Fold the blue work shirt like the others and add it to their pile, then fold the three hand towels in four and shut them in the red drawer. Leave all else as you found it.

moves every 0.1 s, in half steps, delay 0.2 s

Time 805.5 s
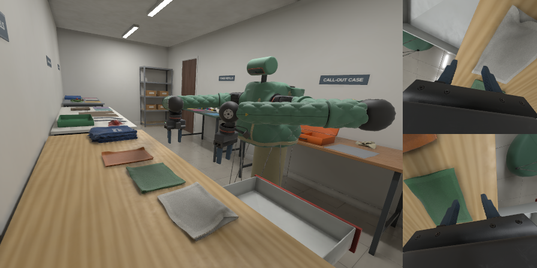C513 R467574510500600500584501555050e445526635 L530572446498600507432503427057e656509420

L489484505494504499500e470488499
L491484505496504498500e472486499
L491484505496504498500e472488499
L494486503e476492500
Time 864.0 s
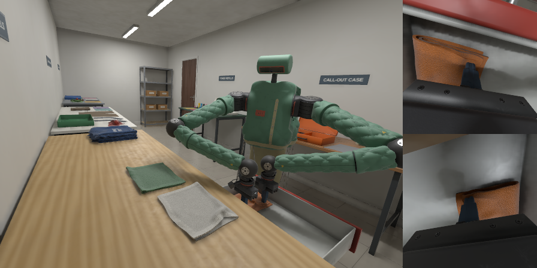C513 R562639456500600500445500583000e466556534 L594639475500600500555500417000e700544424

hold
hold
hold
hold
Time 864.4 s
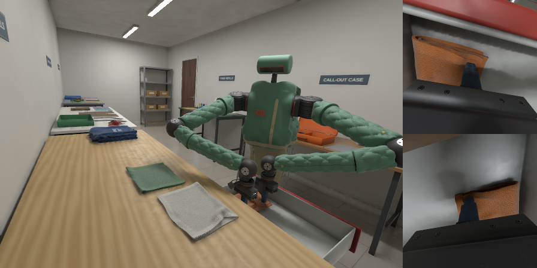C513 R562640456500600500445500583000e466556534 L594639475500600500555500417000e700543423

R500502504 L500502502
R500500504 L502500502
L506500505
L508500505
L512500505
L515502507
L515502507
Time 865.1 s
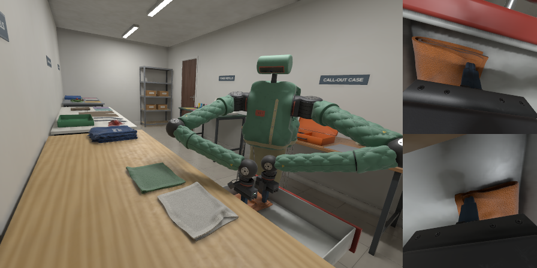C513 R562639456500600500445500583000e466556534 L594639475500600500555500417000e701543424

L515502507
L515502507
L515502507
L513502507
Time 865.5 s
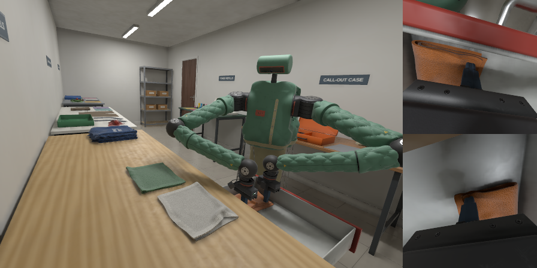C513 R562639457500600500445500583000e466556534 L597639476499600500555500417000e703543424

L512502505
L508502505
hold
hold
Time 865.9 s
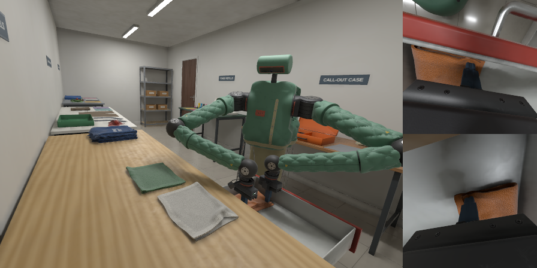C513 R562639457500600500445500583000e466556534 L599639477499600500555500417000e706543425

R498490502500500500510 L504490504500500498510
R498476502500500500513 L504476504500500498513
R498452502 L500454502
R496432500500500500517 L494434499500500500523e495464493
R490418497 L486422497e491456491
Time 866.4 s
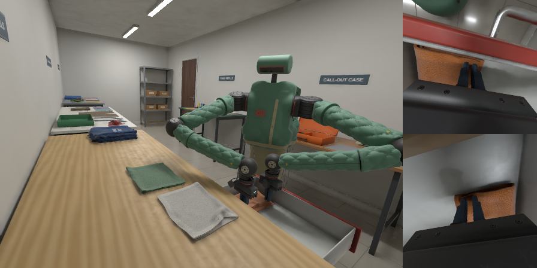C513 R562637457500600500445500583013e466555534 L599636477500600500555500417013e706543424

R486418499500500500518 L482422496500500500517e489456491
R482418496 L479422492
R482418494500500500516 L479422492500500498516
R482422494 L479424492
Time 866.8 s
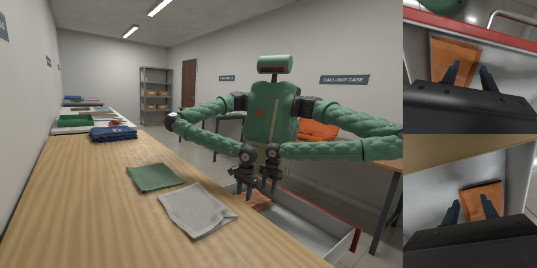C513 R559620456500600500445500583048e463547534 L596621476500600500555500417048e705534423

R482426494500500500506 L478430494500500500506
R486444497e494470499 L484446496
R492464499 L490466499
R498482502
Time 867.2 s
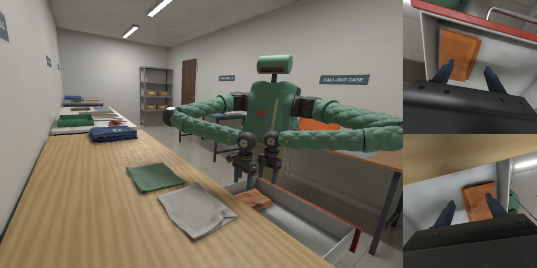C513 R556605454500600500445500583070e460539535 L592606474500600500555500417070e703526421

R500492502 L498494502
L500498502
hold
hold
hold
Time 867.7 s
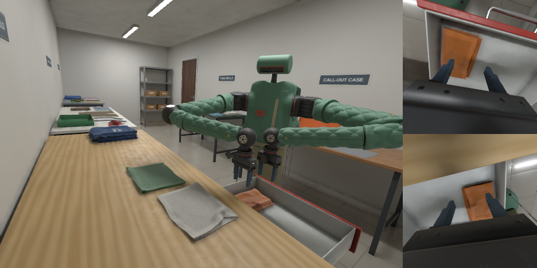C513 R555602454500600500445500583070e460536535 L591603473500600500555500417070e703524421

R488494499 L488494501
R472492495500500500495 L472490497500500500496
R447486491 L446484493e445490491
R427480487500500500497 L427480487498500500492
R413476484 L415474486
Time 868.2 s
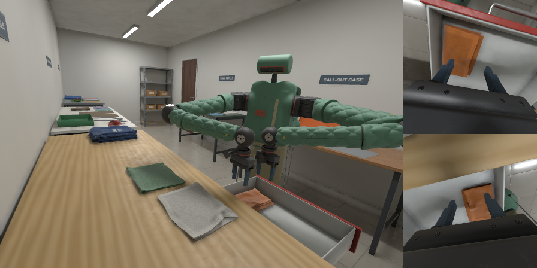C513 R551601453500600500445500583065e459535537 L587602472500600500555500417066e700523421

R411476482498500500497 L413474486500500500497
R411474482 L413472486
R415474482500500500496 L415474486500500500497e418494498
R413474482e486484523 L413472484e418490500
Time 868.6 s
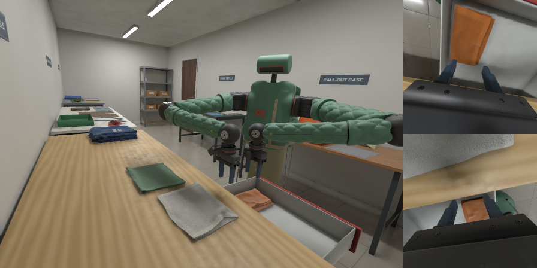C513 R533596449501600500445501583059e453532544 L569597469500600500555500417059e684521419

R411474482500500502497e488482521 L411472484500500502496e418492500
R413476482e490488517 L413474484
R411480482500500502497e493494513 L413478486500500502497
R413482482e495496510 L413482486
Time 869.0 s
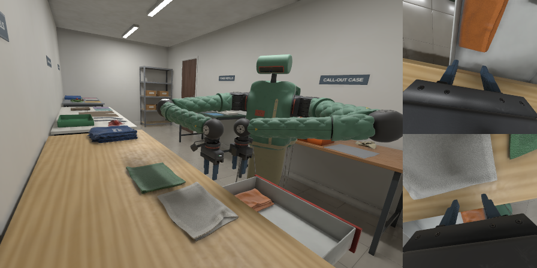C513 R517592445501600500445500583052e449528551 L553592466501600500555500417052e668518419

R413486484502500502500e495494510 L411486488
R411496486 L411494489502500502500
R415502488504500502496 L412504492504500504497
R413506490504500504500 L408508491504500504500
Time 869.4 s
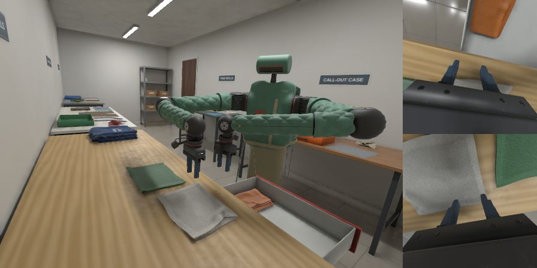C513 R495589441500600501445499583049e446525556 L531589462500600500555500417049e651516421

R413508490504500504500 L408508491504500504500e417522524
R413510490504500504500e505504488 L410508493504500504500
R415508490504500504497e508504483 L412510494504500504496
R414510492504500504500e508506483 L412514494504500504500
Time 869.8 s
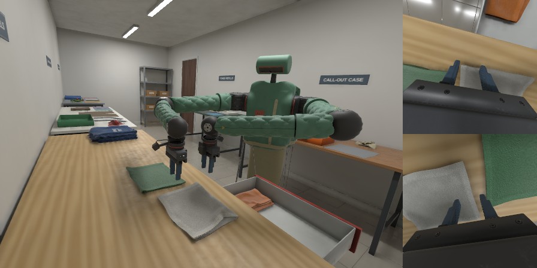C513 R476591438498600504445496583045e445525559 L511591460498600504555504417046e635520425

R418520494506500505500e510512481 L414520496504500504500
R424528495506500505500e512516475 L422528497505500507500
R432530496504500504500 L432534500505500507500
R452528499504500504500 L454532500
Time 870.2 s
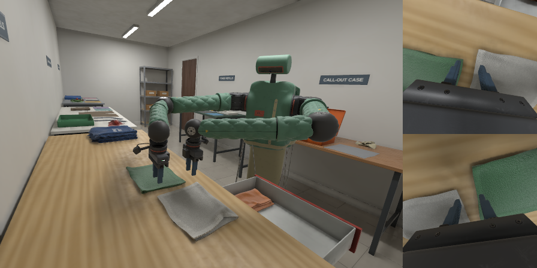C513 R460595437496600507445492583042e445525558 L495595459497600507555508417042e620523431

R470518501502500504497 L470520501502500502497
R490506501 L488506501500500502497
R500498502 L498498502500500502500
hold
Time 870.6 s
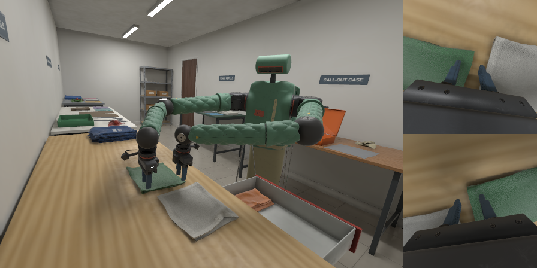C513 R447601436494599510445488583042e446527557 L482602459494599510555512417041e611529436

L504498500
hold
hold
hold
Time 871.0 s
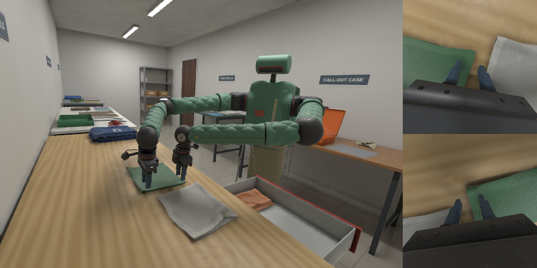C513 R447601436493599510445488583039e446527557 L482602459494599510555512417039e611530436

hold
hold
hold
R506494499 L506494499
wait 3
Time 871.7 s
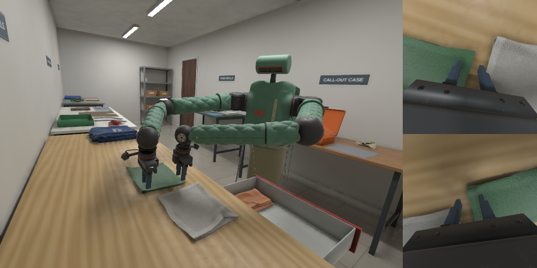C513 R448601436493599510445488583039e446527557 L483601458494599510555512417039e611530436

R504502502 L504502502
R504508502 L504508502
R502518502 L504518500
R502526502 L504526500
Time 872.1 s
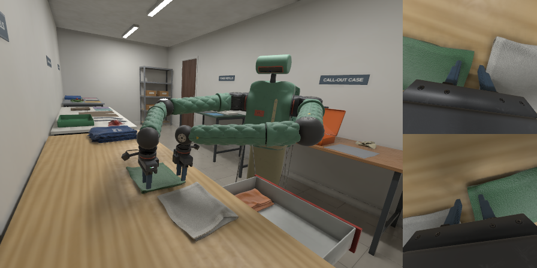C513 R448602436493599510445488583039e446527557 L483602459494599510555512417039e611530436

R502532504502500500500 L504534500
R502530504 L504532500
R502520502 L504522500
R502512502 L504512500
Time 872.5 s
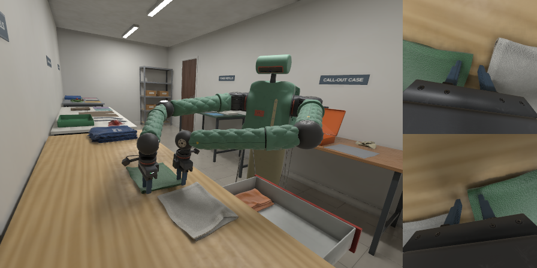C513 R448608437493599511445488583039e447530556 L483608459494599510555512417039e611533436

hold
hold
R502502502 L502502500
hold
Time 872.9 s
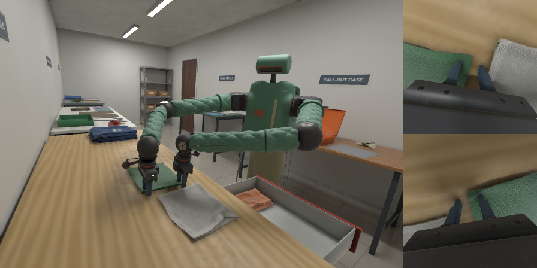C513 R448610437493599511445487583039e447532556 L483611459493599510555512417039e611535436

R502502502500500500497 L502502500500500500497
R502502504 L502502502502500500500
R500502504502500500495 L500502504502500502493
R499500506 L500502504502500502500e491510507
R499500506502500502496e508502481 L499502506504500502496e491508507
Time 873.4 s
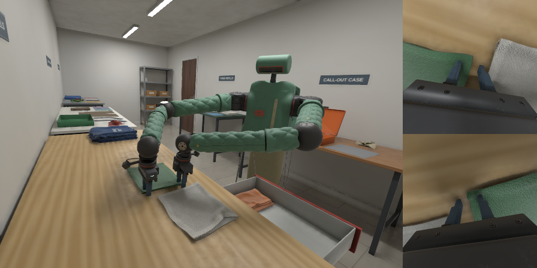C513 R448611437493599511445487582036e447532556 L483611459493599511555513417036e611536437

R499500506504500502500 L499502506e489514509
R499500506504500502497 L499502506504500502495e489520509
R499500508504500502500 L499502508504500502500
R499500508504500504495 L499502506504500502496
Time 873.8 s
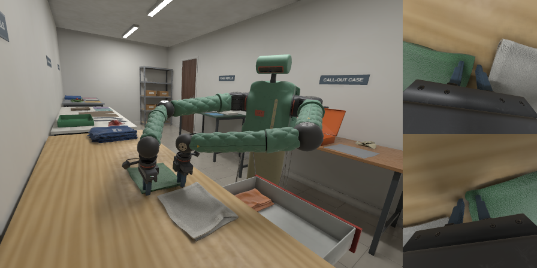C513 R447611437492599513445485582027e447530555 L483611459492599513555515418028e612536436

R499500506506500505500 L499502508506500505500
R499500506506500503490 L499502506506500505490
R497498508504500502490 L499502508504500502490
R497500508500500500494 L497500510502500500494
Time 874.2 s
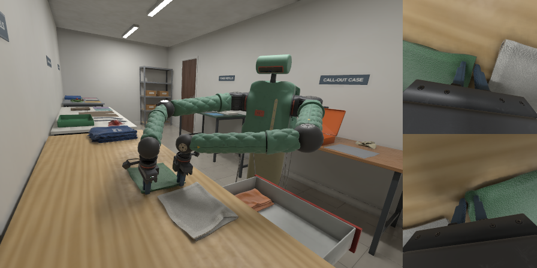C513 R447611438489598516446481582019e448530554 L482611460489598516554519418020e613537436

R499502508500502500495 L499500508500500500494
R499502506 L501502506500500500494
R502502502500500500500
hold
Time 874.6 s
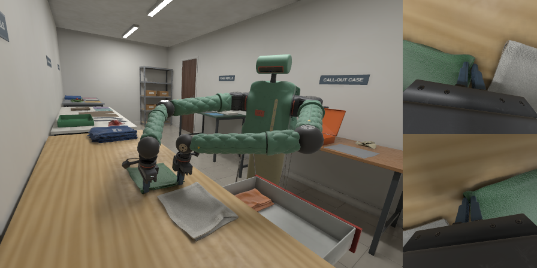C513 R446610439488598517446479582006e448530555 L481610461488598517554521419009e613538436

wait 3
R502492504 L501492506498502498500
R499478506498500498500 L499480510
R497458510494500495490 L495460516494500495500
R493438513492500495500 L490440519492500495500e469468513
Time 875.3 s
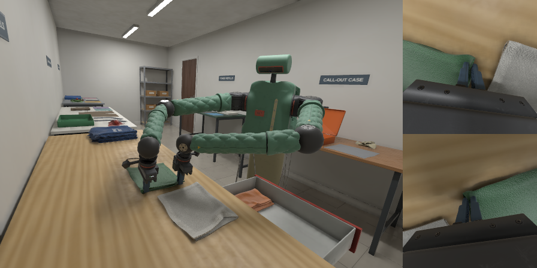C513 R446610440488598517446479582006e447529555 L481610461488598517554521419008e612538436

R492426519492500495500 L488426525492500495500e460458516
R490422521492500495500 L490424525494500495500e462458517
R490426521492500495500 L490426525494500495500
R486430525492500495500e490482525 L488428525494500495500
